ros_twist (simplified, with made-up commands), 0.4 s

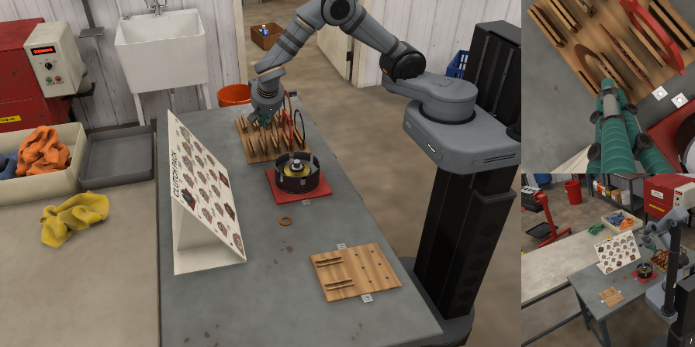R 542 -285 1012, 0 -50 -86, -100 0 0, 7. Base. Camera 771 960 1753, -13 -79 -60, -98 21 -6

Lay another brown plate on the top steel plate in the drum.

twist: {linear: {x: -0.003, y: 0.013, z: 0.181}, angular: {x: -0.12, y: 0.14, z: 0.22}}
gripper: {position: 0.000}
cmd_vel: {linear: {x: 0.000, y: 0.000}, angular: {z: 0.000}}
